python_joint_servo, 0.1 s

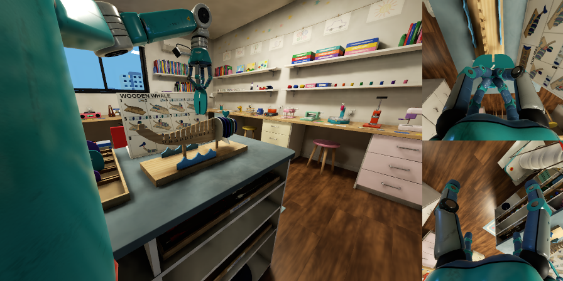R joints 123 68 -89 110 -54 91 156, 372 -196 1179, 0 0 -100, 0 100 0, 126, tips 0 -73 123, 72 0 123, 0 72 123, -72 0 123. L joints 73 85 -49 73 -86 109 138, 459 548 1121, 0 -1 -100, -66 75 0, 7, tips 0 11 120, 10 0 120, 0 -10 120, -9 0 120. Torso joints 450. Base. Head 52 17. Camera 135 73 1088, 59 75 -30, 78 -62 0
right.servo_j([2.144, 1.179, -1.549, 1.928, -0.942, 1.580, 2.721])
right.gripper.move(0.126)
right.move_thumb(0.000, -0.073, 0.123)
right.move_index(0.072, 0.000, 0.123)
right.move_middle(0.000, 0.072, 0.123)
right.move_ring(-0.072, 0.000, 0.123)
left.servo_j([1.275, 1.477, -0.861, 1.266, -1.496, 1.908, 2.411])
left.gripper.move(0.007)
left.move_thumb(0.000, 0.011, 0.120)
left.move_index(0.010, 0.000, 0.120)
left.move_middle(0.000, -0.010, 0.120)
left.move_ring(-0.009, 0.000, 0.120)
torso.move(0.450)
base.move(0.000, 0.000, 0.000)
head.move(0.901, 0.302)

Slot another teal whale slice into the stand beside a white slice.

right.servo_j([2.145, 1.178, -1.549, 1.929, -0.942, 1.578, 2.723])
left.servo_j([1.349, 1.387, -0.932, 1.186, -1.524, 1.882, 2.525])
left.gripper.move(0.000)
left.move_thumb(0.000, 0.002, 0.115)
left.move_index(-0.009, -0.001, 0.107)
left.move_middle(0.000, 0.007, 0.108)
left.move_ring(0.006, -0.001, 0.110)
